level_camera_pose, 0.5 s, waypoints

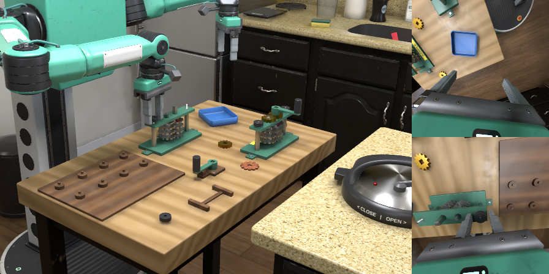R -138 597 1514, 0 100 0, -54 0 -84, 39. L 77 496 1852, 0 100 -2, -31 2 95, 110. Base. Camera 699, 1 40 92, 100 -1 0
R465649628500600500446500416039 L519624713500600498469502595110 B500500500

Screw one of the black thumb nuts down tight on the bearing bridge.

R465649629501600501552500415039
